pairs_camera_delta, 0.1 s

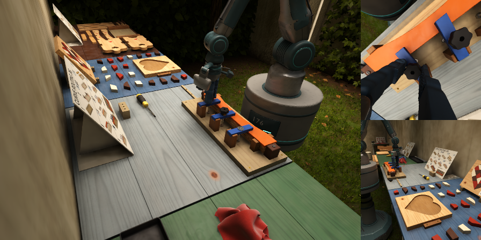R 125 -87 989, -3 81 58, -46 50 -73, 34. Base. Camera 597, 3 -82 -58

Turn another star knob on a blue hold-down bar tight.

position x=-2 y=-3 z=+1 rotation rx=-0.3 ry=+8.4 rz=+5.8 grip=-34 | base forward=+0 left=+0 turn_left=+0.0
